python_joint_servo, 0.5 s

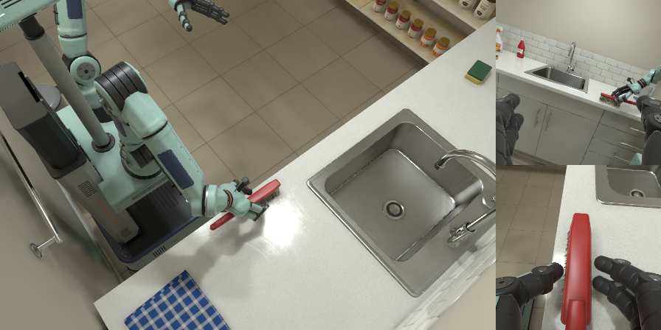R joints 86 -12 1 132 35 56 -47, 255 -578 60, 60 -1 -80, 0 -100 1, 40, tips 0 -32 177, 15 31 178, -15 31 178. L joints 0 16 -5 120 49 85 -49, 510 27 235, 10 -99 -10, -93 -13 35, 152, tips 0 92 177, 15 -91 178, -15 -91 178. Torso joints 438. Camera -72 -977 1253, 29 38 -88, 79 -61 -1
right.servo_j([1.493, -0.210, 0.017, 2.303, 0.619, 0.983, -0.826])
right.gripper.move(0.040)
right.move_thumb(0.000, -0.032, 0.177)
right.move_index(0.015, 0.031, 0.178)
right.move_middle(-0.015, 0.031, 0.178)
left.servo_j([-0.008, 0.284, -0.089, 2.094, 0.863, 1.480, -0.855])
left.gripper.move(0.152)
left.move_thumb(0.000, 0.092, 0.177)
left.move_index(0.015, -0.091, 0.178)
left.move_middle(-0.015, -0.091, 0.178)
torso.move(0.438)

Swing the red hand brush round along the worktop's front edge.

right.servo_j([1.547, -0.234, 0.040, 2.290, 0.584, 1.039, -0.832])
right.gripper.move(0.058)
right.move_thumb(0.000, -0.042, 0.177)
right.move_index(0.015, 0.041, 0.178)
right.move_middle(-0.015, 0.041, 0.178)
left.servo_j([-0.007, 0.283, -0.090, 2.093, 0.862, 1.481, -0.854])
